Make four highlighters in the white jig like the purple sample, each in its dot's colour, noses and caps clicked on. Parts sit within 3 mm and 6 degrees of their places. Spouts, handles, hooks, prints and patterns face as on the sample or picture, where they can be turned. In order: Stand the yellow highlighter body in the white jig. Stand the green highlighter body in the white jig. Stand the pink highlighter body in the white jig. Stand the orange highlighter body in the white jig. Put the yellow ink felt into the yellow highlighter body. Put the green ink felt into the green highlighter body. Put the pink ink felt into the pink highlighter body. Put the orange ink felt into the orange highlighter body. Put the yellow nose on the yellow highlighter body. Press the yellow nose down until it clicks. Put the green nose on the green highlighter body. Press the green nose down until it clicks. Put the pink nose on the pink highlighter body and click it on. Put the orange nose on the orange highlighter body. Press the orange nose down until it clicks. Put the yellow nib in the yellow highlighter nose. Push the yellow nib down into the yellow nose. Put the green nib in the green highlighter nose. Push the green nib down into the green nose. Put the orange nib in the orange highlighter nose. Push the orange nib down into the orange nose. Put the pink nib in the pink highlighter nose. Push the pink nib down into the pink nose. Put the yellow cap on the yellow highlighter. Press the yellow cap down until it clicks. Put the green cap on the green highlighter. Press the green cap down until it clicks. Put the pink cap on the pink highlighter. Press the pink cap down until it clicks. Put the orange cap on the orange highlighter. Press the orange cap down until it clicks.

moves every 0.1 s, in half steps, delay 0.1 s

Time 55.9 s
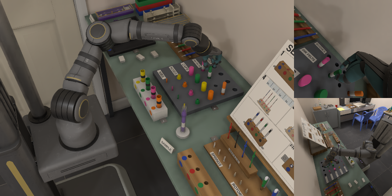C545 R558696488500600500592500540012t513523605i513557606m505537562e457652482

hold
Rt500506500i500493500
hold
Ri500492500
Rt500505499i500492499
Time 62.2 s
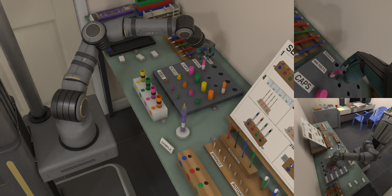C545 R553696500499600500592501540011t512522605i513556606m506536562e452655486

hold
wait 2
Rt500505500i500496500
Rt500507500i500494500
Ri500493500
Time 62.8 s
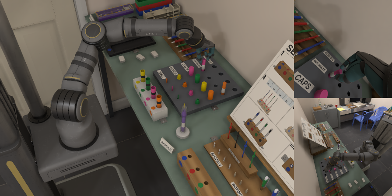C545 R553696500500600500592500540009t512524605i513555606m506536562e452655486

Rt500507500i501493500
Ri501494500
Rt501506498i501494498
R501494498m500500498
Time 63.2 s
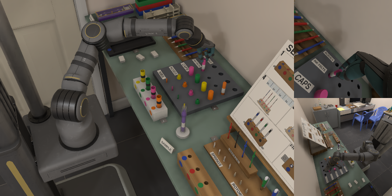C545 R553696500500600500592500540002t512528606i513550607m506536562e452655486

R501468498m500500497
R497436494
R473420475m500500498
R447422454e453462491
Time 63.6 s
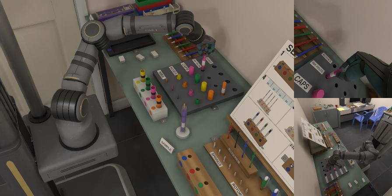C545 R552689499500600500592500540002t513529605i513550606m506537559e452653485

R426436439e431462494
R417448430e423464492
R413460425e421468488
R410466422m500500499e421474486
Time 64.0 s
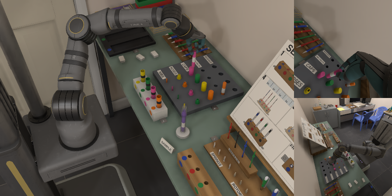C545 R539677488500600500592499540002t513529605i513550606m506537559e442646483

R410470422e423482487
R410472422e428488487
R410476422e431496489
R407480423e435504491
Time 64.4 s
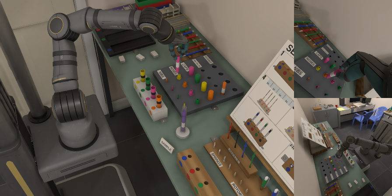C545 R522672475501600500592499540002t513529605i513550606m506537558e427642481

R407484423e440510494
R411490424e445514496
R432504440
R455514461
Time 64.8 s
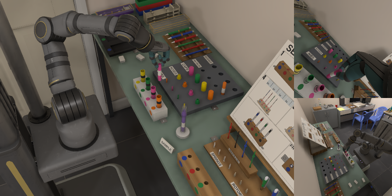C545 R506669461501600500592499540002t513529605i513550606m506537558e416644479

R481512481
R493506492
hold
hold
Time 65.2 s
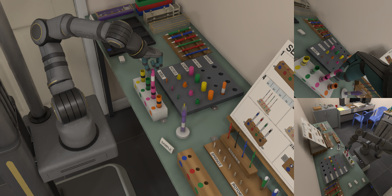C545 R502671457500600500592500540002t513529605i513550606m506537558e412645479

hold
R503506499
R504514497
R504520497
R504526497
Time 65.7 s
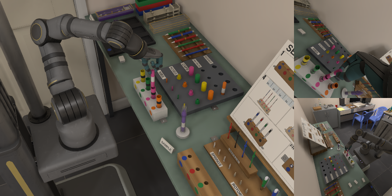C545 R502672457500600500592500540002t513529605i513550606m506537558e412645479

R501540498500502500500e496510507
R501552498e493514510
R501564498e492514507
R501564498e492510503
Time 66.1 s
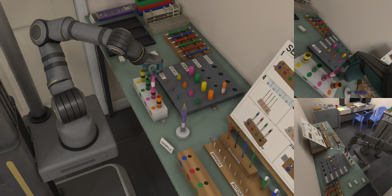C545 R502679457500600500592500539002t513529605i513550606m506537558e411646480

R501552498e495506502
R501532498
R503516499
hold
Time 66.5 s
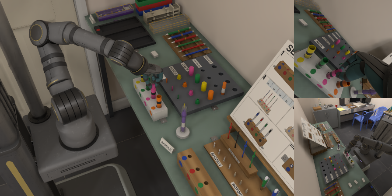C545 R502689457500600500592500539002t513529605i513550606m506537558e410648480

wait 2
R502498501t500502499i500498499
Rt500501500i500499500
R501496498t500499500i500501500
R505494498t500498500i500502500
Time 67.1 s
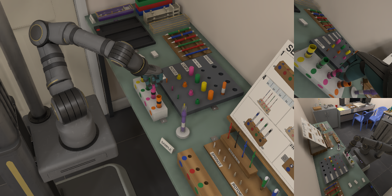C545 R502689457500600500592500539003t513528605i513550606m506537558e410648480

R522478500t500498500i500502500
R545466505t500497500i499503500
R574468509t500495500i499505500m500500502e561464491
R596482511t500496500i500504500e581460488
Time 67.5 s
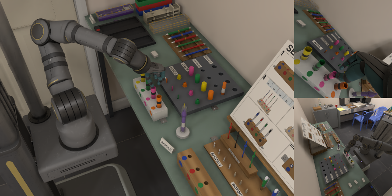C545 R505686457500600500592500539006t513526605i513553606m506537558e413645480

R611496512m500499503e591462484
R613502513m500500502e593468481
R613504513e596478480
R613506513m500501502e595488482
